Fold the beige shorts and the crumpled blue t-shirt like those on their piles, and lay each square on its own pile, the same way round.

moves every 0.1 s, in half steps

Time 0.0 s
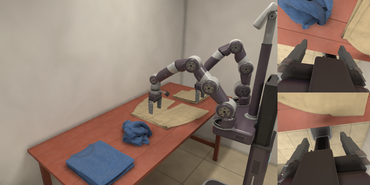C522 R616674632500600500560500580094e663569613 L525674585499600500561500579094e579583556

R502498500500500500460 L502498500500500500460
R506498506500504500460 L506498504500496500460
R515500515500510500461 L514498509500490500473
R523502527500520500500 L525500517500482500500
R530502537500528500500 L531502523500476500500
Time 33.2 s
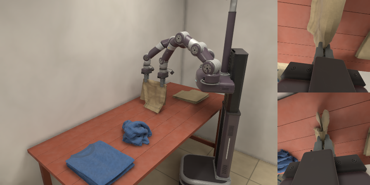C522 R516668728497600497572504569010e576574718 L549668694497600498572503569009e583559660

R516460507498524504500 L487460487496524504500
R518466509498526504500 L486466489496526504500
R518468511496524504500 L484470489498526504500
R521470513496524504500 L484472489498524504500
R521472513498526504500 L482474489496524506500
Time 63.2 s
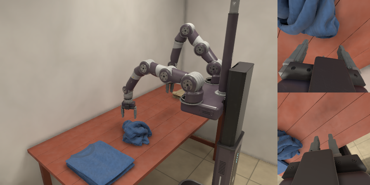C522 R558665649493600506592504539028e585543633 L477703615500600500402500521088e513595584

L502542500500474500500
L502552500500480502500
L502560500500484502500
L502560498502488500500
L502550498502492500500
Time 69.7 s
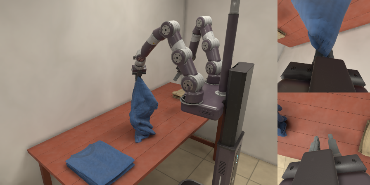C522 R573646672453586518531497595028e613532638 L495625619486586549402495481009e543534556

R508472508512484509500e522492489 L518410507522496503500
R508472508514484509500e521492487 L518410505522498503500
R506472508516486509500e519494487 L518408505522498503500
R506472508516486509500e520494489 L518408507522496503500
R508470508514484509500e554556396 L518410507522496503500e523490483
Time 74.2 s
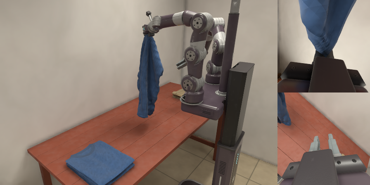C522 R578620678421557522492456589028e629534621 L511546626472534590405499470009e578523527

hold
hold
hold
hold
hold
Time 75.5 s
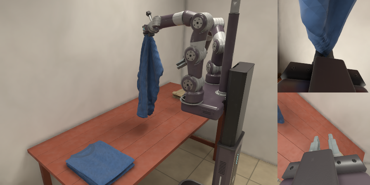C522 R579621685426559531497451587028e628534623 L511545626472534590405499470009e578523527

R536522599519534473500e487494535
R552532600514540463500e484498537 Le500500500
R566544587506544456500e480498541 Le500502500
R577556561492544452500e476502545 Le500504500
R577562527476544455500e474506543
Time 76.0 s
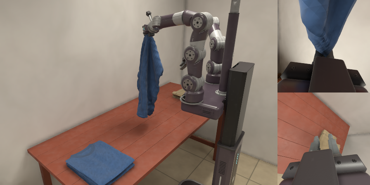C522 R594632709466576555509444583028e624534635 L511546626472534590405499470009e578523527

R570564495462548462500e472510543 Le500498500
R553558470453552474500e474514541 Le500502500
R534550451447556486500
R512536443448554498500
R494524444454548504500
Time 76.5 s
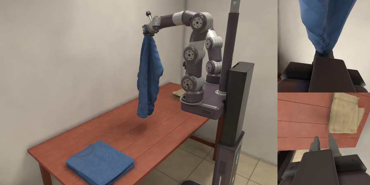C522 R606648701502598522543479588028e618537646 L510546626472534590405499470009e578523527

R484516451462538506500
R482508463472526505500
R489502476484514505500
R496500490
R500498496
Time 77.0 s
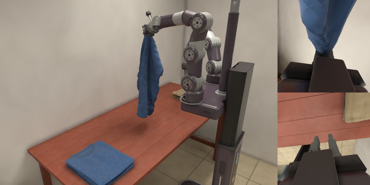C522 R602650693500600500561500579028e616540650 L510546626472534590405499470009e578523527

hold
hold
L502498498
L510498510500502500500
L523498525498504498500
L536498541496506498500
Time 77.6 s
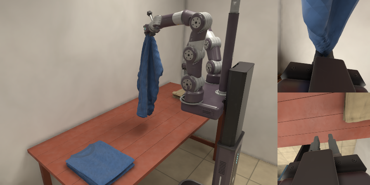C522 R602650693500600500561500579028e616539650 L514546630474535590404500472009e577523528

L546500552496508498500
L550502558498510498500
L550502558498510498500
L550504556496510498500
L550504556496510498500
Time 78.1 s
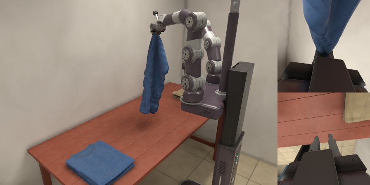C522 R602650693500600500561500579028e616539650 L527547647482540590402500480009e572522534

L550506556496510498500
L550508554494508498500
L552512552494508498500
L552518550494508498500
L552524548492508500500
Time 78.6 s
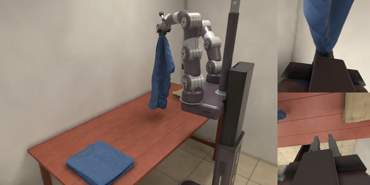C522 R602650693500600500561500579028e616539650 L541551663489545588401500487009e569524545

L548532542492508500500
L535548521486506499500
L518564499480504499500
L499570478480500499500
L487570465480498501500
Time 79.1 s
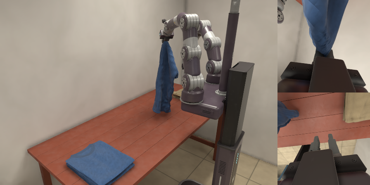C522 R602650693500600500561500579028e616539650 L546568666492558581400499490009e568525552

L480566461482496501500
L478566459484496501500
L478564459484498501500
L476564457482498501500
L476564457482496501500
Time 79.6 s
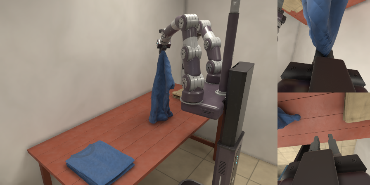C522 R602650693500600500561500579028e616539650 L540587656489571570401497488009e567525552

L476564457484496501500
L474562457484496501500
L474562457484496501500
L472560457484496499500
L472560455486498499500
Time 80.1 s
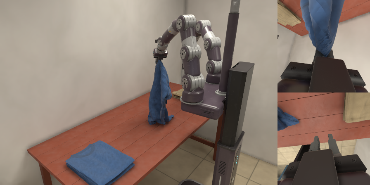C522 R602650693500600500561500579028e616539650 L532604645487580559401495485009e564526554

L470560453486498501500
L470558453486496501500
L470558453486496501500
L470558453486496501500
L470556453486496501500
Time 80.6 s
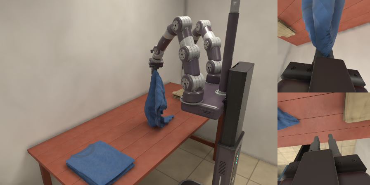C522 R602650693500600500561500579028e616539650 L524622633486587547402493483009e559528557

L470556453486496501500
L470556453484496499500
L468556453484496499500
L470556453486496501500
L470558453486496501500
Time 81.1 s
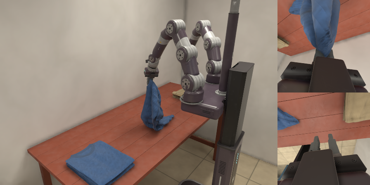C522 R602650693500600500561500579028e616539650 L515638621485593534402491481009e552533562

L470556453488498501500
L472556453490498500500
L472556453490498498500
L472558453490498498500
L474558453490496498500
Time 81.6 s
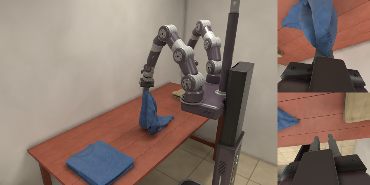C522 R602650693500600500561500579028e616539650 L507655609486596524402491480009e541540567

L474556453490498498500
L474556453492498498500
L476558453492498498500
L474556453490498498500
L474556453490498498500
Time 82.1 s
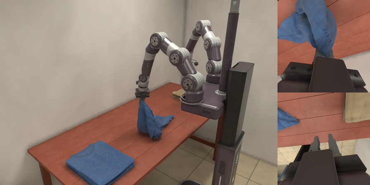C522 R602650693500600500561500579028e616539650 L499671597489598515403492479009e529550569

L472556453492498498500
L472556453492498498500
L472554453490498498500
L472554455492498498500
L470554453494498498500
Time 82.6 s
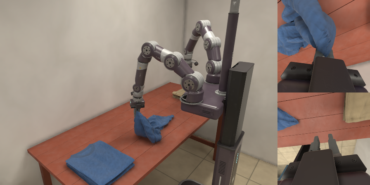C522 R602650693500600500561500579028e616539650 L491687585491599507403493478009e517563569

L470552453496500498500
L470550453496500496500
L468550453
L466550453496500498500
L470548455496500498500
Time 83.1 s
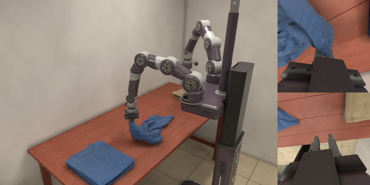C522 R602650693500600500561500579028e616539650 L481702573495600504402496479009e506577562

L476538461498500498500
L483526473498500500500
L491512486498500500500
hold
hold
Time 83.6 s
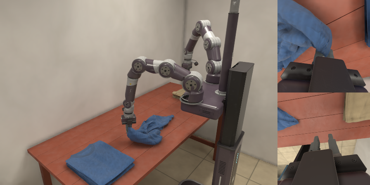C522 R602650693500600500561500579028e616539650 L478707568496600502402496479009e502584559

hold
hold
hold
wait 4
L494516488
L485536479
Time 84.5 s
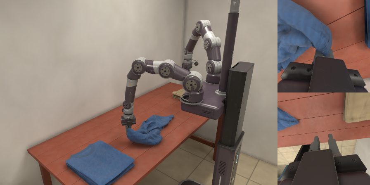C522 R602650693500600500561500579028e616539650 L477710567496600502402497479009e501585558

L483542477
L483538479500498502500
L491522486
hold
L502498498
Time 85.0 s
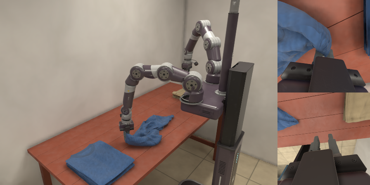C522 R602650693500600500561500579028e616539650 L474716563495600502403496478009e499593555

hold
L502498498500500500540
L500498498500500500540
L500498500500500500534
L502498500
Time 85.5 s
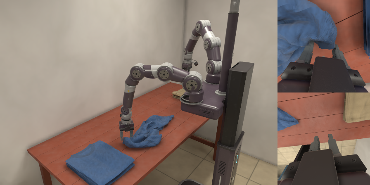C522 R602650693500600500561500579028e616539650 L474716563495600502403496478060e499593555

hold
hold
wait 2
L492484504
L484468511500504500500
L486450511500512500500
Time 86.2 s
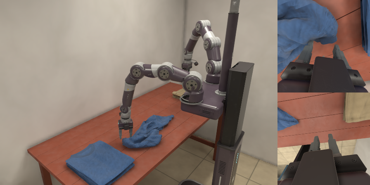C522 R602650693500600500561500579028e616539650 L472713565495600502402496479060e499591556

L496438508500520498500
L504434506500526498500
L510434504498530498500
L516438503498532496500
L518442505498532496500
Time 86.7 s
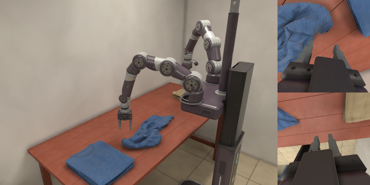C522 R602650693500600500561500579028e616539650 L473696567497600502400497505060e503575556

L518450505498532496500
L520456505498532496500
L520466505498532498500
L520472505498532498500
L522476505500532498500
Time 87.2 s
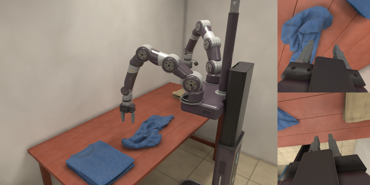C522 R602650693500600500561500579028e616539650 L478685568500600500406500535060e509565557

L522478503500530500500
L522480501500530500500
L524482503500532498500
L526482503500532498500
L526484501500532500500
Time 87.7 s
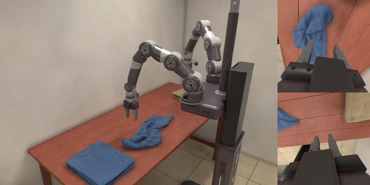C522 R602650693500600500561500579028e616539650 L485679570500600500422500562060e513559557

L526484501502532500500
L530486503502532500500
L532490501500530500500
L530490501500530500500
L532490501500532498500
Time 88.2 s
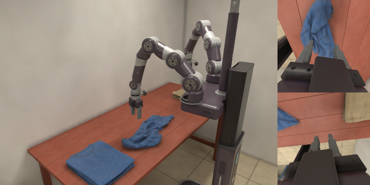C522 R602650693500600500561500579028e616539650 L493676571500600501444499583060e517555558

L532494501500532498500
L526496499500524500500
L520498499500516500500
L512498499500510500500
hold
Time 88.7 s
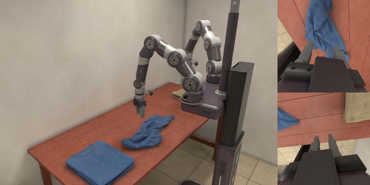C522 R602650693500600500561500579028e616539650 L499675571500600500462500593060e520553560

hold
B500501500
B500508500
B500520500
B500534499
